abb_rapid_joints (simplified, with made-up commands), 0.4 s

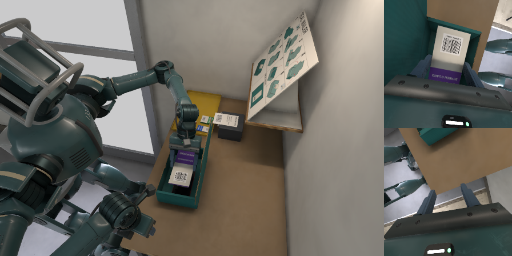R joints 110 65 -96 123 -73 84 -17, 375 -218 934, 6 20 -98, 97 -26 0, 60. L joints 97 33 -90 98 -72 71 -30, 457 32 914, -3 -42 -91, -100 6 0, 75. Torso joints 279. Base. Camera 565 -461 1637, -10 69 -72, 99 15 0
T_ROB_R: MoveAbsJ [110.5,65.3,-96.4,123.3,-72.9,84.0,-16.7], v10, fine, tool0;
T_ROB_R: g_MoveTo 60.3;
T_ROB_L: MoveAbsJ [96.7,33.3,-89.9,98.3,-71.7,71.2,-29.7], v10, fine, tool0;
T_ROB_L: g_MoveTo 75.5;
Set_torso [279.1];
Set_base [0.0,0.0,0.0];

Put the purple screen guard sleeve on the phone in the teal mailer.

T_ROB_R: MoveAbsJ [110.3,65.5,-96.6,123.4,-73.2,83.7,-16.7], v10, fine, tool0;
T_ROB_L: MoveAbsJ [90.7,33.3,-93.8,98.5,-76.8,65.1,-31.2], v200, fine, tool0;
T_ROB_L: g_MoveTo 66.9;
Set_torso [281.3];
